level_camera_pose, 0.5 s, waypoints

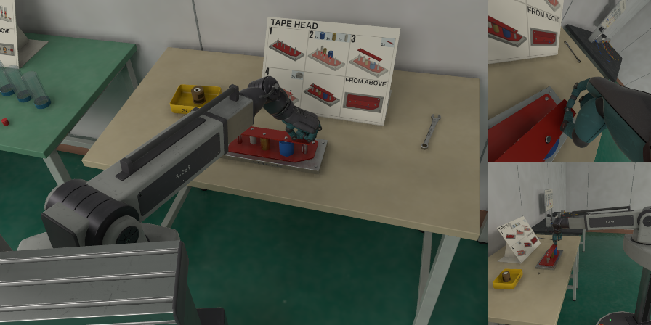R 85 977 1038, -1 100 0, 100 1 0, 0, tips 18 37 104, 23 57 104, 7 33 70, -7 29 64, -17 31 57. Base. Camera 1058, -7 71 70, 100 10 0
R521744509499600500600501500000t500500500i500500500m500500500r500500500l500500500 B500500500

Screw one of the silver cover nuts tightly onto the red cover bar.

R520745510500600500566500425000t503511493i498490494r499500498l501500500
